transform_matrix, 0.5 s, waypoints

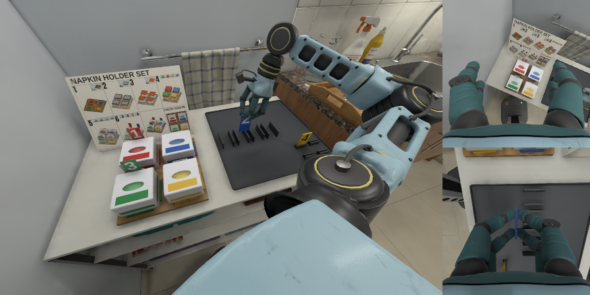R 370 -406 195, 12 26 -96, 91 -42 0, 0, tips 19 -7 131, 19 8 131, -19 7 131, -19 -8 130. L 445 30 610, 64 -7 -77, -4 -100 6, 112, tips 19 66 131, 19 -66 131, -19 -66 131, -19 66 131. Base. Head -41 49. Camera 111 -54 506, 49 -43 -75, -66 -75 0
right matrix: 0.407 0.905 0.120 0.370 0.866 -0.425 0.264 -0.406 0.290 -0.004 -0.957 0.195; gripper: 0.000; thumb: 0.019 -0.007 0.131; index: 0.019 0.008 0.131; middle: -0.019 0.007 0.131; ring: -0.019 -0.008 0.130
left matrix: 0.770 -0.035 0.637 0.445 0.009 -0.998 -0.066 0.030 0.638 0.057 -0.768 0.610; gripper: 0.112; thumb: 0.019 0.066 0.131; index: 0.019 -0.066 0.131; middle: -0.019 -0.066 0.131; ring: -0.019 0.066 0.131
base: 0.000 0.000 0.000
head: -0.721 0.850

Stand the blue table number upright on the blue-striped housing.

right matrix: 0.400 0.904 0.152 0.534 0.846 -0.428 0.319 -0.268 0.353 0.001 -0.936 0.203; thumb: 0.019 0.001 0.127; index: 0.019 -0.006 0.124; middle: -0.019 -0.008 0.124; ring: -0.019 0.005 0.124
left matrix: 0.771 -0.036 0.636 0.445 0.009 -0.998 -0.068 0.030 0.637 0.058 -0.769 0.610
base: 0.000 0.000 -0.001
